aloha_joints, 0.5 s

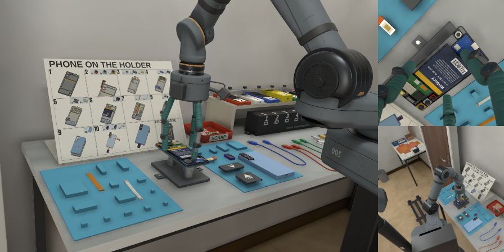R joints 6 57 32 114 -10 39 -88, 370 -322 75, 0 0 -100, -26 97 0, 84. Torso joints 746. Base. Camera 647 439 390, -34 -89 -30, -94 32 10
[0.113, 0.990, 0.560, 1.997, -0.174, 0.675, -1.541, 0.65, 0.746, 0.000, 0.000, 0.000]

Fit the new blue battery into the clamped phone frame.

[0.120, 0.982, 0.559, 1.986, -0.177, 0.687, -1.543, 0.65, 0.746, 0.000, 0.000, 0.000]
